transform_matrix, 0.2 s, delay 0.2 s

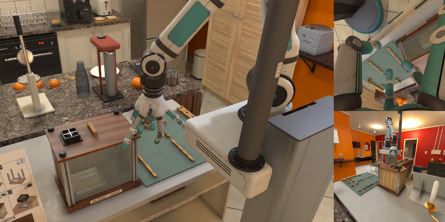R 262 272 349, 2 1 -100, 100 -3 2, 59, tips 0 -38 146, 112 -37 130, 22 31 146, -22 30 147, -112 -36 130. Base. Camera -428 679 935, 70 -47 -53, -53 -84 5
matrix: 0.025 1.000 0.016 0.262 1.000 -0.025 0.011 0.272 0.011 0.016 -1.000 0.349; gripper: 0.059; thumb: 0.000 -0.038 0.146; index: 0.112 -0.037 0.130; middle: 0.022 0.031 0.146; ring: -0.022 0.030 0.147; little: -0.112 -0.036 0.130
base: 0.000 0.000 0.000

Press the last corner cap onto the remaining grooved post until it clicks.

matrix: 0.026 1.000 0.007 0.242 1.000 -0.026 0.009 0.272 0.009 0.007 -1.000 0.351; gripper: 0.060; index: 0.113 -0.037 0.129; middle: 0.022 0.030 0.146
